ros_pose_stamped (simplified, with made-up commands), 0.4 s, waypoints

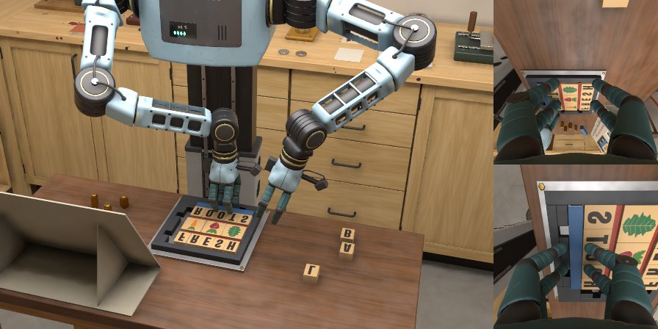R 234 82 46, 0 0 -100, 100 -8 0, 24, tips 19 -20 131, 19 20 131, -19 20 130, -19 -20 131. L 350 215 129, -2 -32 -95, 100 -9 1, 45, tips 19 31 131, 19 -31 131, -19 -31 131, -19 31 131. Base. Camera 1584 391 991, -84 -16 -51, -19 98 0
right_pose: {position: {x: 0.2341, y: 0.0820, z: 0.0457}, orientation: {x: -0.736, y: -0.677, z: 0.001, w: 0.002}}
right_gripper: {position: 0.0238}
right_thumb: {thumb_x: 0.0186, thumb_y: -0.0199, thumb_z: 0.1308}
right_index: {index_x: 0.0186, index_y: 0.0201, index_z: 0.1305}
right_middle: {middle_x: -0.0186, middle_y: 0.0199, middle_z: 0.1305}
right_ring: {ring_x: -0.0186, ring_y: -0.0198, ring_z: 0.1307}
left_pose: {position: {x: 0.3497, y: 0.2149, z: 0.1293}, orientation: {x: 0.729, y: 0.665, z: -0.116, w: 0.110}}
left_gripper: {position: 0.0454}
left_thumb: {thumb_x: 0.0186, thumb_y: 0.0307, thumb_z: 0.1306}
left_index: {index_x: 0.0186, index_y: -0.0308, index_z: 0.1313}
left_middle: {middle_x: -0.0186, middle_y: -0.0308, middle_z: 0.1308}
left_ring: {ring_x: -0.0186, ring_y: 0.0309, ring_z: 0.1309}
base: {forward: 0.0000, left: 0.0000, turn_left: 0.000}

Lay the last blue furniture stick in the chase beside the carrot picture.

right_pose: {position: {x: 0.2384, y: 0.0669, z: 0.0666}, orientation: {x: -0.771, y: -0.637, z: 0.002, w: 0.002}}
right_gripper: {position: 0.0259}
right_thumb: {thumb_x: 0.0186, thumb_y: -0.0209, thumb_z: 0.1308}
right_index: {index_x: 0.0186, index_y: 0.0209, index_z: 0.1306}
right_middle: {middle_x: -0.0186, middle_y: 0.0201, middle_z: 0.1307}
right_ring: {ring_x: -0.0186, ring_y: -0.0208, ring_z: 0.1307}
left_pose: {position: {x: 0.3497, y: 0.2145, z: 0.1300}, orientation: {x: 0.728, y: 0.666, z: -0.121, w: 0.106}}
left_gripper: {position: 0.0455}
left_index: {index_x: 0.0186, index_y: -0.0308, index_z: 0.1314}
left_middle: {middle_x: -0.0186, middle_y: -0.0303, middle_z: 0.1306}
left_ring: {ring_x: -0.0186, ring_y: 0.0304, ring_z: 0.1306}
base: {forward: 0.0009, left: 0.0003, turn_left: 0.000}
